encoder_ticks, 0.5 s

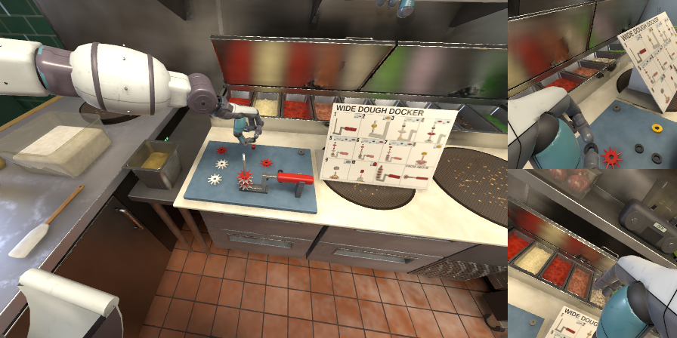R joints 112 35 -53 102 68 -111 54, 683 -125 1461, 0 0 -100, 100 0 0, 119, tips 21 -14 152, 30 130 154, 6 130 155. L joints 125 57 -123 112 83 -28 41, 679 157 1067, -8 -30 -95, -91 40 -5, 7, tips 24 -38 133, 27 -74 135, 9 -56 79. Torso joints 527. Base. Head 14 48. Camera 156 19 1501, 65 17 -74, 25 -97 0
3317,2449,1450,3207,2820,781,2665,119,21,-14,152,30,130,154,6,130,155,3465,2694,647,3326,2991,1734,2516,7,24,-38,133,27,-74,135,9,-56,79,527,0,0,2048,2213,2591

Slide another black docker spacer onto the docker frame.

3319,2448,1450,3206,2819,781,2664,119,21,-14,152,30,130,154,6,130,155,3532,2807,658,3535,2786,1602,2809,0,25,-46,130,28,-66,131,9,-56,79,527,0,0,2048,2212,2589
